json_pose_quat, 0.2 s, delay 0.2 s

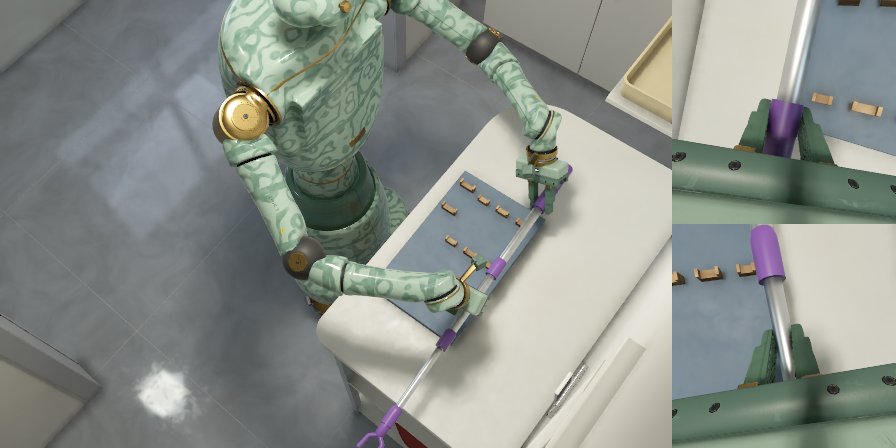R 612 -150 933, 17 46 -87, 98 5 21, 18. L 602 131 925, 41 -39 -83, -91 -5 -42, 30. Base. Camera 845 -689 2503, -34 28 -90, 77 64 -9
{"right": {"position": [0.612, -0.150, 0.933], "rotation": [0.097, -0.649, -0.717, -0.235], "gripper": 0.018}, "left": {"position": [0.602, 0.131, 0.925], "rotation": [0.012, -0.660, 0.691, -0.295], "gripper": 0.030}, "base": [0.000, 0.000, 0.000]}

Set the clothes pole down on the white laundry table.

{"right": {"position": [0.612, -0.153, 0.934], "rotation": [0.100, -0.649, -0.716, -0.238], "gripper": 0.000}, "left": {"position": [0.601, 0.133, 0.925], "gripper": 0.000}, "base": [0.033, 0.069, 0.019]}
